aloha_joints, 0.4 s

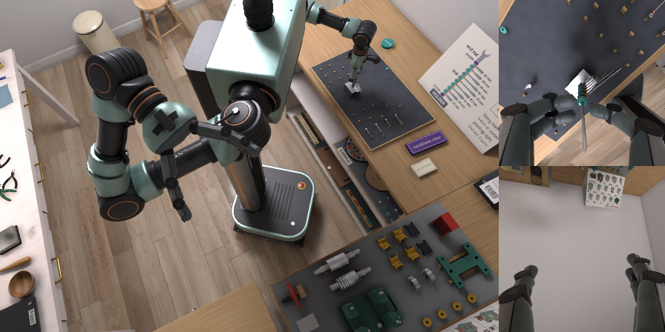R joints 103 138 133 -56 105 129, 102 -430 1647, 79 -46 -39, 52 85 5, 126, tips 0 -75 146, 12 74 147, -12 74 147. L joints -24 40 110 37 -82 93, 303 395 948, 0 0 -100, -17 -99 0, 17, tips 0 18 129, 12 -17 130, -12 -16 130. Torso joints 937. Base. Camera 262 -595 2130, -22 37 -90, 96 26 -12
[-0.416, 0.707, 1.917, 0.644, -1.429, 1.623, 0.13, 0.000, 0.018, 0.129, 0.012, -0.017, 0.130, -0.012, -0.016, 0.130, 1.792, 2.415, 2.324, -0.986, 1.839, 2.252, 1.00, 0.000, -0.075, 0.146, 0.012, 0.074, 0.147, -0.012, 0.074, 0.147, 0.937, 0.000, 0.000, 0.000]

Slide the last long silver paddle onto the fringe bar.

[-0.441, 0.824, 2.011, 0.734, -1.449, 1.719, 0.14, 0.000, 0.017, 0.129, 0.012, -0.017, 0.130, -0.012, -0.017, 0.130, 1.792, 2.415, 2.324, -0.985, 1.839, 2.253, 1.00, 0.000, -0.075, 0.146, 0.012, 0.074, 0.147, -0.012, 0.074, 0.147, 0.937, 0.000, 0.000, 0.000]
